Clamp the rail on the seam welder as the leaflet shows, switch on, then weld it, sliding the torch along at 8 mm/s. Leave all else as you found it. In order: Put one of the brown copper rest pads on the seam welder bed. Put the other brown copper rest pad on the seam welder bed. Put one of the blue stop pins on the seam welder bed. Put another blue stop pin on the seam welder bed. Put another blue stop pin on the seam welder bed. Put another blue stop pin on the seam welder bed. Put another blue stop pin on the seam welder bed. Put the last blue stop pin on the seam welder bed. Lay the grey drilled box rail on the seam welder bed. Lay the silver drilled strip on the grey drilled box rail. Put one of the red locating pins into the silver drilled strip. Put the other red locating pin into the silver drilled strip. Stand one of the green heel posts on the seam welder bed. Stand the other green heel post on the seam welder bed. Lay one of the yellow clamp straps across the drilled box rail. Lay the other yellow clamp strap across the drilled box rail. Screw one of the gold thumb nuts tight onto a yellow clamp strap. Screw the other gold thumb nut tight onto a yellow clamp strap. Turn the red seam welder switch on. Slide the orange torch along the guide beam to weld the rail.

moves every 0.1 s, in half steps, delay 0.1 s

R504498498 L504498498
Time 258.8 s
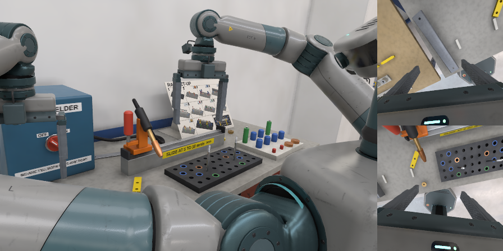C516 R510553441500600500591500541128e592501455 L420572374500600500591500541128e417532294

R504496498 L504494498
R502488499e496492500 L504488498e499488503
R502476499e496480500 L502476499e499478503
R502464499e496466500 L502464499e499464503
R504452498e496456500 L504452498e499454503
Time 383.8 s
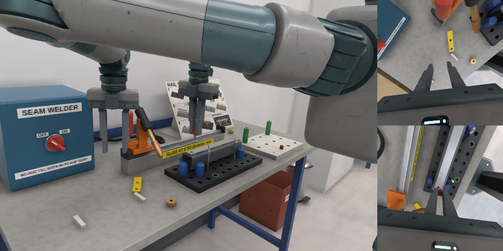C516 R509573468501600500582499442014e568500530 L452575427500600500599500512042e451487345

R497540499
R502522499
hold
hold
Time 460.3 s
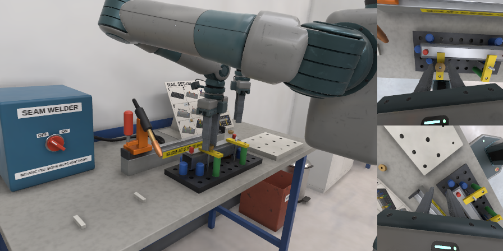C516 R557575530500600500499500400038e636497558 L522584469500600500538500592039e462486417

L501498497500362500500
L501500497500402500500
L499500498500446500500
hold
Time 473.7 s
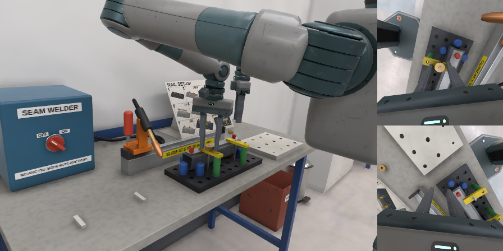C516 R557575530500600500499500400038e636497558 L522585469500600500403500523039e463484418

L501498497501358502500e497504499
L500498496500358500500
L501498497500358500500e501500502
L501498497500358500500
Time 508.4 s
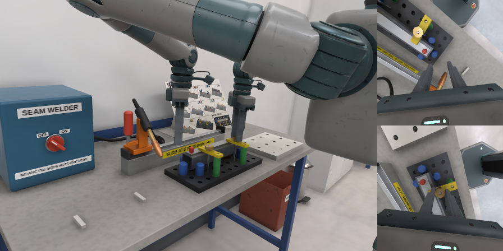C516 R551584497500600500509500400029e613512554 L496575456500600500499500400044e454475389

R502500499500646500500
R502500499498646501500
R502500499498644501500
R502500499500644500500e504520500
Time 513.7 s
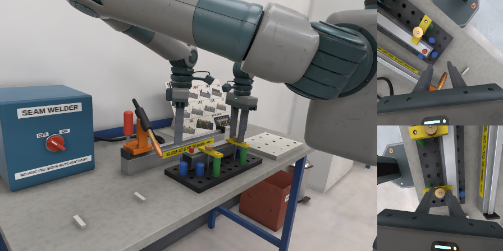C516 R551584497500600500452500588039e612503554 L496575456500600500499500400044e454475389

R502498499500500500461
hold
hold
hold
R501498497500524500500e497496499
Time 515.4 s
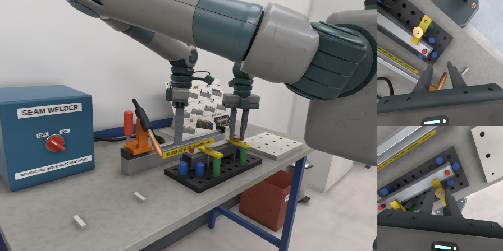C516 R551585497500600500600500494029e612508554 L496575456500600500499500400044e454475389

R502498499500644500500
R502498499500644500500
R502498499500644500500e502516499
R502498499500644500500
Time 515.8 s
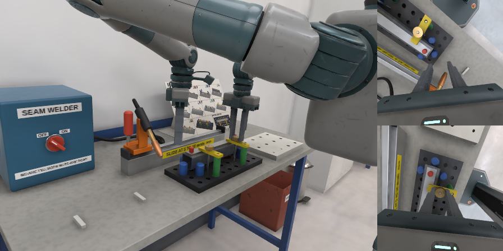C516 R551585497500600500571500430029e612510554 L496575456500600500499500400044e454475389

R502498499500644500500
R502498499500644500500e502516499
R502498499500644500500
R502498499500644500500e499512498
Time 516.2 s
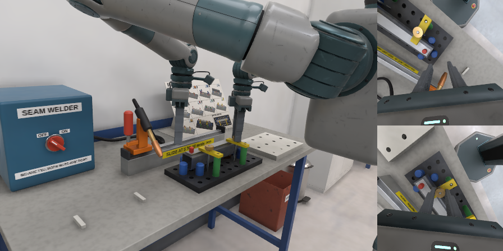C516 R551585497500600500497500400029e613512554 L496575456500600500499500400044e454475389

R502498499500644500500
R502498499500644500500
R502498499500644500500e504516500
R501498497500644500500
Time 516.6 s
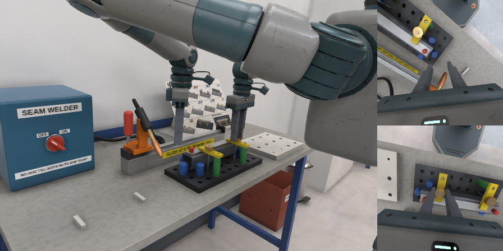C516 R551585497500600500425500434029e613515554 L496575456500600500499500400044e454475389

R501498497500644500500
R501498497500644500500e502516499
R501498497500644500500
R501498497500618500500
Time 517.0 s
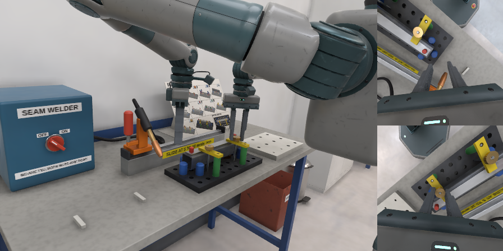C516 R551585497500600500401500510029e614518554 L496575456500600500499500400044e454475389

R501498497500574500500
R501498497500534500500
hold
hold
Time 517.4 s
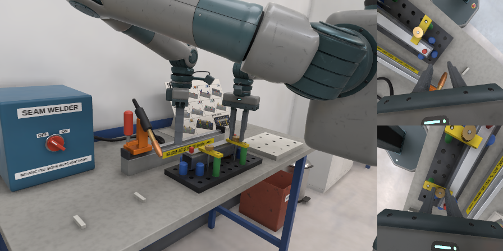C516 R551585497500600500414500551029e614520553 L496575456500600500499500400044e454475389

hold
R501498497500500500510
hold
hold
hold
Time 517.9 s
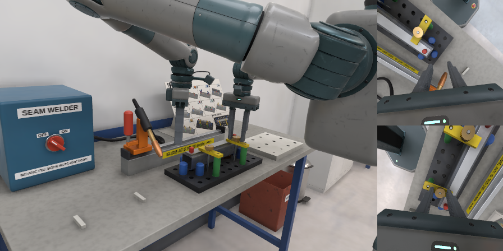C516 R551585497500600500414500551039e614520553 L496575456500600500499500400044e454475389

R502498499500492500500
R502498499500454500500
R502498499500412500500e502486504
R502498499500378500500
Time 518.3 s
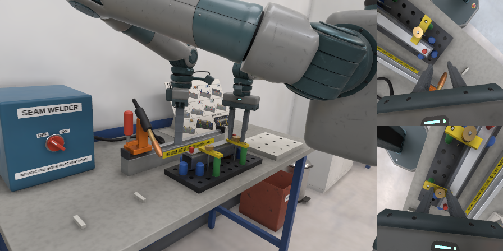C516 R551585497500600500408500540039e613519553 L496575456500600500499500400044e454475389

R502498499500364500500
R504498498501358502500
R502498499501358502500e498484501
R502498499501358502500
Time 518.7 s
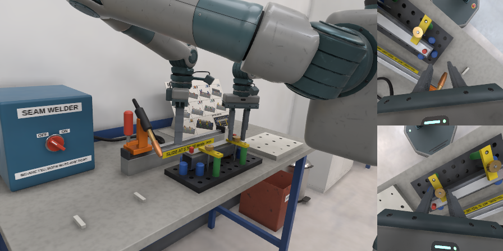C516 R551585497500600500403500475039e613517554 L496575456500600500499500400044e454475389

R502498499500358500500
R502498499500356500500e496480500
R502498499500356500500
R502498499500358500500
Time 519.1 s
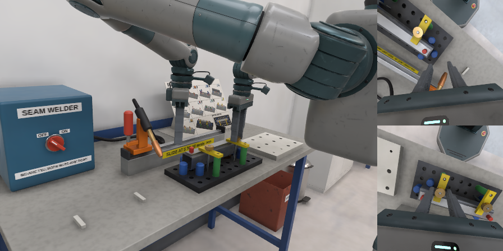C516 R551585497500600500461500408039e613513554 L496575456500600500499500400044e454475389

R502498499500358500500
R502498499500358500500e498484501
R501500497500358500500
R501498497500358500500
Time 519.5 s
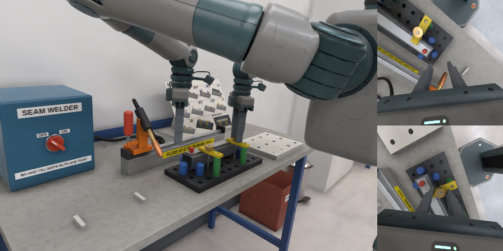C516 R551585497500600500531500405039e613511554 L496575456500600500499500400044e454475389

R501498497500358500500
R502498499500356500500e498484501
R502498499500356500500
R502498499500358500500
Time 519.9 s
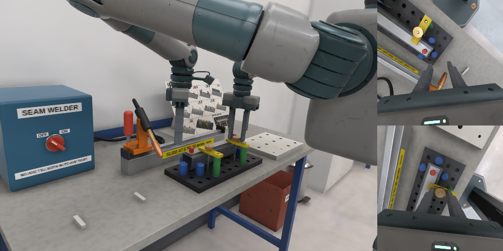C516 R551585497500600500590500457039e612509554 L496575456500600500499500400044e454475389

R501498497500358500500e498486501
R502498499500358500500
R502498499500358500500
R502498499500358500500e497488499
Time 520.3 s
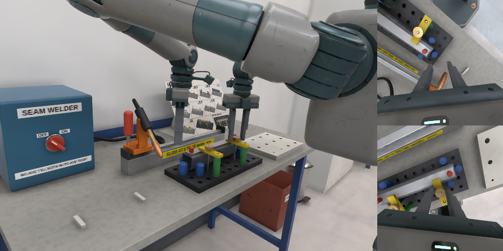C516 R551585497500600500593500536039e612506554 L496575456500600500499500400044e454475389

R502498499500358500500
R502498499500356500500
R502500499500356500500e496484500
R501498497500358500500
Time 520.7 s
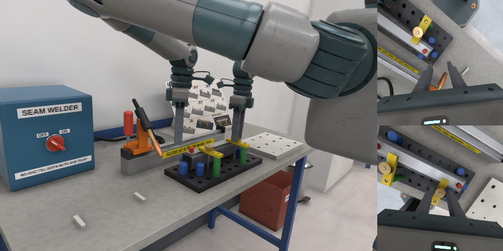C516 R551585497500600500528500596039e612504554 L496575456500600500499500400044e454475389

R501498497501366502500
R502498499501402502500
hold
R502498499
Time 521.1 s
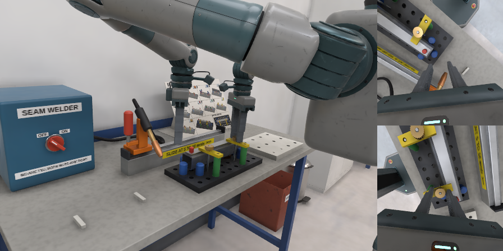C516 R551585497500600500464500593039e612502554 L496575456500600500499500400044e454475389

hold
hold
R502498499500500500461
hold
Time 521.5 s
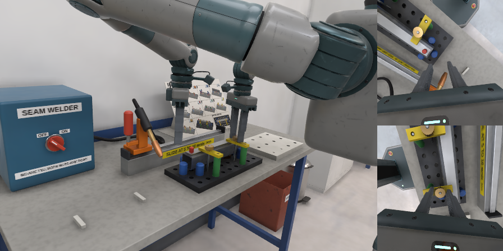C516 R551585497500600500456500590039e612502554 L496575456500600500499500400044e454475389

R502498499
hold
R502498499500508500500
R502498499500544500500
R502498499500588500500e497506499
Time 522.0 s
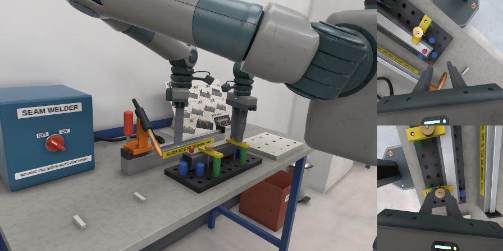C516 R551585497500600500457500590028e612502554 L496575456500600500499500400044e454475389

R502498499500622500500
R502498499500636500500
R502498499499640498500e500512500
R501498497499642498500
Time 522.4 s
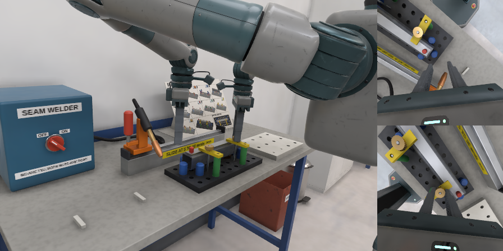C516 R551585497499600500523500597028e612504554 L496575456500600500499500400044e454475389

R501498497500642500500
R501498497500642500500
R501498497500642500500e503514501
R501498497500642500500
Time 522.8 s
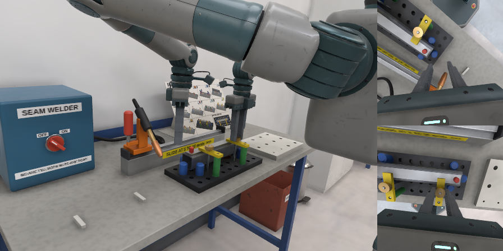C516 R551585497500600500580500559028e612506554 L496575456500600500499500400044e454475389

R501498497500640500500
R501498497500640500500e503514501
R501498497500642500500
R501498497500642500500
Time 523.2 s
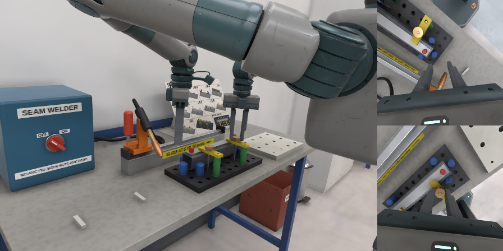C516 R551585497500600500599500483028e612508554 L496575456500600500499500400044e454475389

R501498497500642500500e503510501
R501498497500642500500
R501498497500642500500
R501498497500642500500
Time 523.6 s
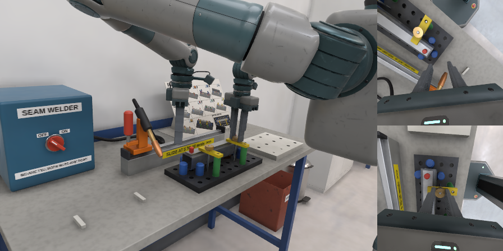C516 R551585497500600500556500417028e612510554 L496575456500600500499500400044e454475389

R501498497501642502500
R502498499501644502500e504514500
R504498498500644500500
R503498496500644500500
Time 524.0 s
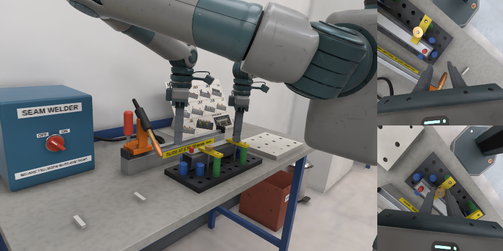C516 R551585497500600500470500405030e613513554 L496575456500600500499500400044e454475389

R501498497500644500500
R501498497500644500500e502518499
R501498497498644501500
R502498499498642501500e506516499
